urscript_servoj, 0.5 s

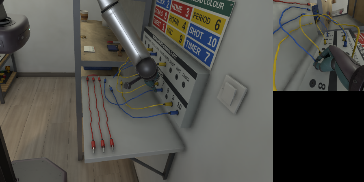R joints 16 76 -5 65 -101 -55 -4, 699 -61 154, 63 6 -77, -7 100 2, 0, tips 20 38 125, 19 54 127, 6 44 64, -10 42 57, -22 42 52. Torso joints 941. Base. Camera 350 -807 607, 28 81 -51, 96 -25 13
servoj([0.2867, 1.3218, -0.0927, 1.1382, -1.7553, -0.9665, -0.0642])
rq_move(255)
set_thumb([0.020, 0.038, 0.125])
set_index([0.019, 0.054, 0.127])
set_middle([0.006, 0.044, 0.064])
set_ring([-0.010, 0.042, 0.057])
set_little([-0.022, 0.042, 0.052])
set_torso([0.941])
set_base([0.000, 0.000, 0.0000])

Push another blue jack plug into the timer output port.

servoj([0.3477, 1.1965, -0.1119, 1.3695, -1.7510, -1.0122, -0.1398])
rq_move(218)
set_thumb([0.015, 0.027, 0.124])
set_index([0.015, 0.067, 0.125])
set_middle([0.006, 0.044, 0.074])
set_ring([-0.010, 0.040, 0.066])
set_little([-0.021, 0.039, 0.059])
set_base([0.001, 0.000, 0.0001])
